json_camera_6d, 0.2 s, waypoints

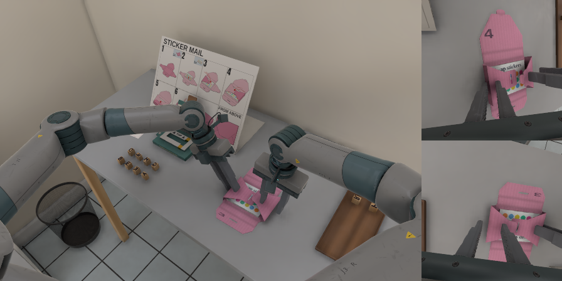R 172 177 946, -1 66 75, -80 -46 39, 43. L 65 139 1022, 45 80 40, 66 1 -75, 19. Camera 845, -10 -71 -70
{"right": {"position": [0.172, 0.177, 0.946], "rotation": [-0.604, 0.598, -0.527, -0.797, -0.460, 0.392], "gripper": 0.043}, "left": {"position": [0.065, 0.139, 1.022], "rotation": [0.601, -0.605, 0.523, 0.661, 0.008, -0.750], "gripper": 0.019}}

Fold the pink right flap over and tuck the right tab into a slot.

{"right": {"position": [0.172, 0.184, 0.953], "rotation": [-0.603, 0.599, -0.527, -0.768, -0.614, 0.181], "gripper": 0.043}, "left": {"position": [0.065, 0.141, 1.023], "rotation": [0.601, -0.604, 0.524, 0.664, 0.011, -0.748], "gripper": 0.018}}
